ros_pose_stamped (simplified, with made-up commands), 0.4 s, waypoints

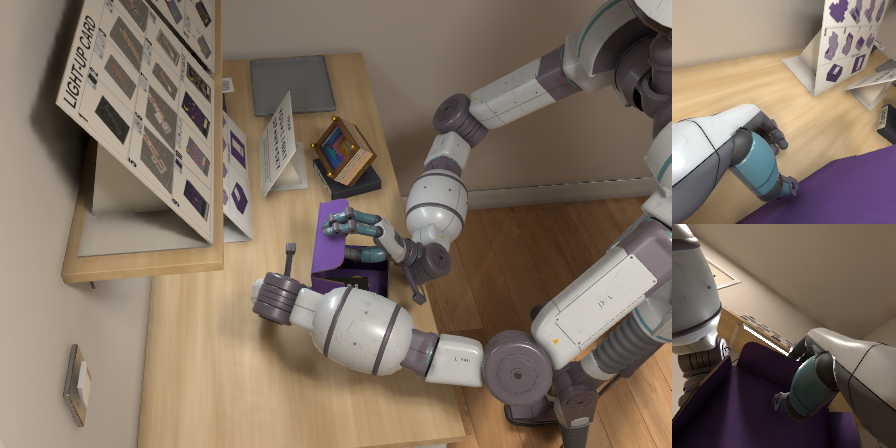R 699 31 1007, 100 3 2, -2 0 100, 38, tips 21 35 153, 30 95 154, 6 90 154. L 776 40 856, -58 -46 -67, -81 38 44, 52, tips 22 -22 154, 29 -94 154, 6 -94 155. Base. Camera 775 1030 2063, -6 -70 -71, -100 8 1
right_pose: {position: {x: 0.6992, y: 0.0310, z: 1.0075}, orientation: {x: 0.486, y: 0.504, z: 0.513, w: 0.497}}
right_gripper: {position: 0.0376}
right_thumb: {thumb_x: 0.0213, thumb_y: 0.0345, thumb_z: 0.1528}
right_index: {index_x: 0.0298, index_y: 0.0951, index_z: 0.1538}
right_middle: {middle_x: 0.0061, middle_y: 0.0899, middle_z: 0.1542}
left_pose: {position: {x: 0.7756, y: 0.0402, z: 0.8558}, orientation: {x: 0.556, y: -0.726, z: 0.010, w: 0.405}}
left_gripper: {position: 0.0519}
left_thumb: {thumb_x: 0.0215, thumb_y: -0.0218, thumb_z: 0.1537}
left_index: {index_x: 0.0294, index_y: -0.0942, index_z: 0.1545}
left_middle: {middle_x: 0.0056, middle_y: -0.0940, middle_z: 0.1547}
base: {forward: 0.0000, left: 0.0000, turn_left: 0.000}

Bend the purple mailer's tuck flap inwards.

right_pose: {position: {x: 0.6956, y: 0.0311, z: 1.0100}, orientation: {x: 0.530, y: 0.523, z: 0.475, w: 0.469}}
right_gripper: {position: 0.0381}
right_thumb: {thumb_x: 0.0213, thumb_y: 0.0305, thumb_z: 0.1531}
right_index: {index_x: 0.0299, index_y: 0.0915, index_z: 0.1545}
right_middle: {middle_x: 0.0059, middle_y: 0.0866, middle_z: 0.1542}
left_pose: {position: {x: 0.7757, y: 0.0402, z: 0.8555}, orientation: {x: 0.556, y: -0.726, z: 0.010, w: 0.405}}
left_gripper: {position: 0.0525}
left_index: {index_x: 0.0294, index_y: -0.0944, index_z: 0.1545}
left_middle: {middle_x: 0.0054, middle_y: -0.0945, middle_z: 0.1550}
base: {forward: 0.0000, left: -0.0001, turn_left: 0.000}
